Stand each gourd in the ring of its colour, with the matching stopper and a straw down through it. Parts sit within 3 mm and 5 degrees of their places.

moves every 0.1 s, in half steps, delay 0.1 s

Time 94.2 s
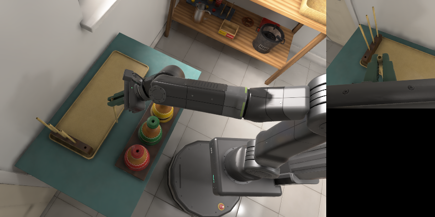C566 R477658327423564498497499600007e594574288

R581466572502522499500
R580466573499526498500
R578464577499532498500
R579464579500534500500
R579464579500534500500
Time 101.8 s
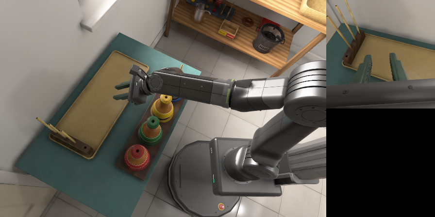C566 R468674333421561503502498600032e578579294

R425494423501482502500
R427496422501482502500
R427500422500484503500
R426504425500484503500
R431510431498486501500
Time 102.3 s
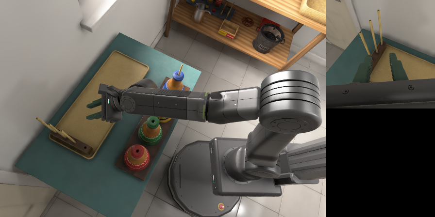C566 R447674312421560490486497599032e565584291

R442514443500490500500
R457514457501492502500
R471512474
R485510486
hold
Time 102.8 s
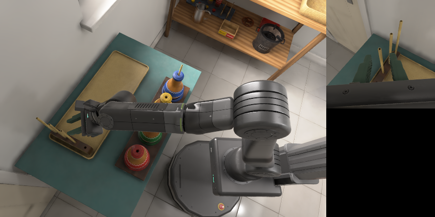C566 R435678302422560486480497598032e556589288

hold
hold
R501498502
R494506499
R482522496
R470536492
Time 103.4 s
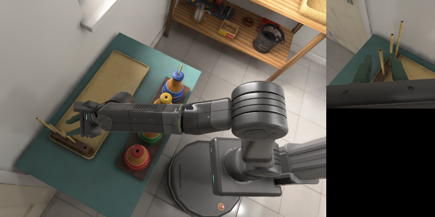C566 R434679302421560486480497598032e553590289

R463544492
R467540492
R477530495
R488516497
R496504498
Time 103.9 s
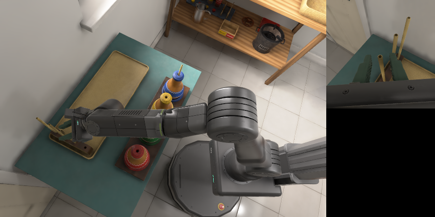C566 R426690300421560486480497598032e544597289

hold
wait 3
R504498499
hold
hold
R503498500
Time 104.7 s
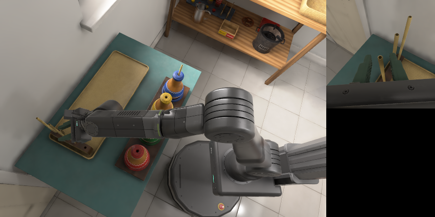C566 R426690300421560486480497598032e544597289

hold
R503498500500500500475
hold
hold
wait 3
R502494499500500500497
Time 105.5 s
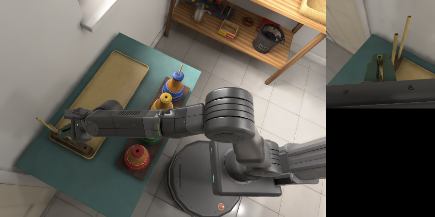C566 R426690300421560486480497598007e544597289

R502478499
R502458499
R503440500
R503434500
R504448499
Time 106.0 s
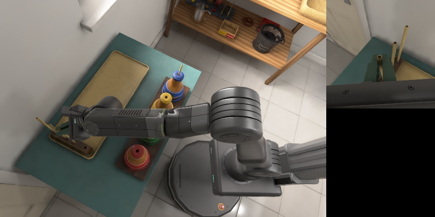C566 R426680300422560486480497598006e549593288

R508462501
R524470510
R545470522500502500500
R569468531500504500500
R584462538500506500500
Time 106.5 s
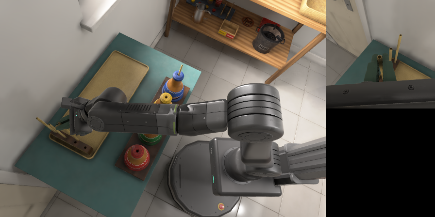C566 R433670303421560486481497598006e559587288

R590460544500508500500
R590462543500510500500
R590464543499510498500
R590462546499512498500
R588462550499518498500
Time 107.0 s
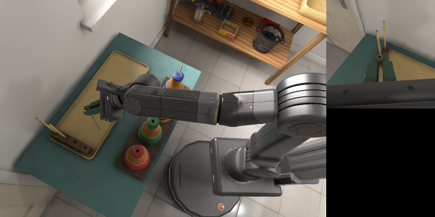C566 R457660315421560493489498599006e581577289

R587462553500524500500
R587462556500526500500
R587462556499526498500
R589464552499522498500
R591466548500518500500
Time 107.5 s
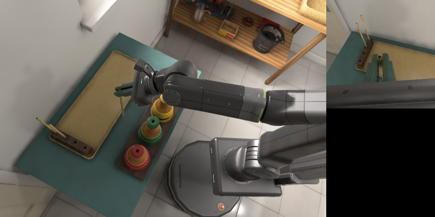C566 R483649331421561510513499599006e603573284

R593468547500514500500
R593470547500512500500
R593472544500510500500
R591472541499508498500
R580478536499506498500
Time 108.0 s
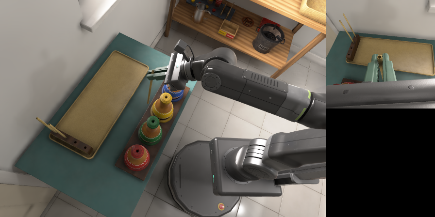C566 R509641343422560518523500597006e622573276

R567486531
R548494522500502500500
R529500513
R515502507502502499500
hold
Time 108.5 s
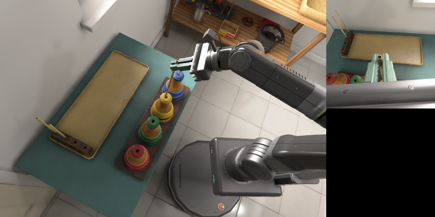C566 R521640348423560520525500597006e625574271

hold
hold
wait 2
R497500500
hold
R497500500
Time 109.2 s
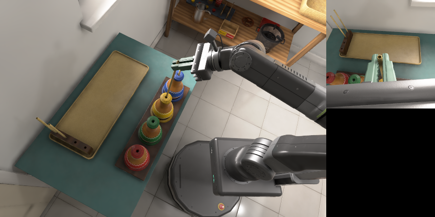C566 R521640348423561520525500597006e625574271

hold
hold
R500500500
R502504499
R500510497
R500512497
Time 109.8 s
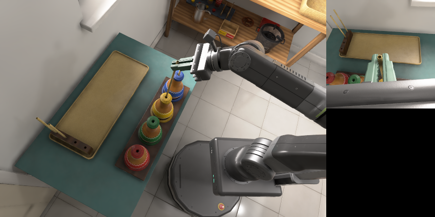C566 R521641348423561520525500597006e625574271

R499512498
R500510500
R500510500
R500512500
R499512498
